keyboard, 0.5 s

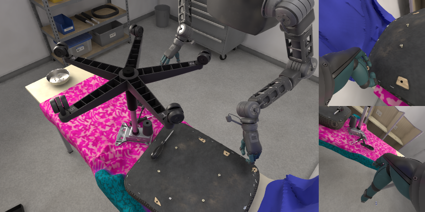R 74 886 1216, 0 100 0, -80 0 -60, 96, tips 15 -12 123, 21 106 124, 4 106 125, -13 107 122. L 377 914 571, 0 100 -8, -19 8 98, 11, tips 17 -28 107, 18 -65 108, 6 -43 74, -10 -40 66. Base. Camera 1023, 0 71 70, 100 0 0

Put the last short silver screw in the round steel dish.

L> d10 f4 s29 q13 x1
